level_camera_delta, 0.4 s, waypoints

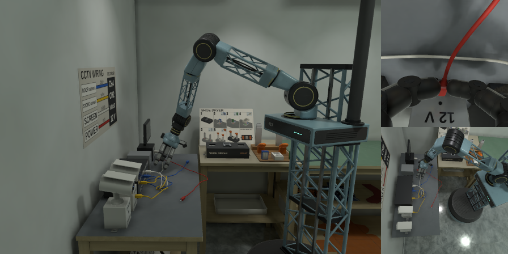R -170 561 1680, -45 89 -6, 8 -3 -100, 6, tips 0 -17 158, 30 93 176, 0 13 160, -30 94 176. Camera 611, 0 21 98, 100 -1 0

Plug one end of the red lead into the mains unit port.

R482499499500499500494t500506497i500501500m500491495r500500500
